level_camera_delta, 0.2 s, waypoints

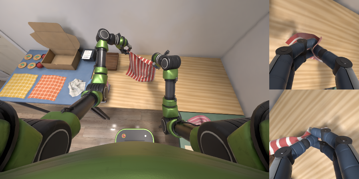R 158 584 499, 11 90 43, 70 23 -67, 0, tips 0 -1 143, 12 3 146, -12 -1 144. L -52 584 636, 35 90 27, 92 -38 8, 0, tips 0 2 145, 12 -3 146, -12 -4 147. Base. Head 0 63. Camera 829, 0 89 45, 100 0 0

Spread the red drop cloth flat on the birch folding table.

R520515530499500501500t500523485i500478487m500482489 L520515530499499501501t500471481i500522487m500525485 B500500500 E502500
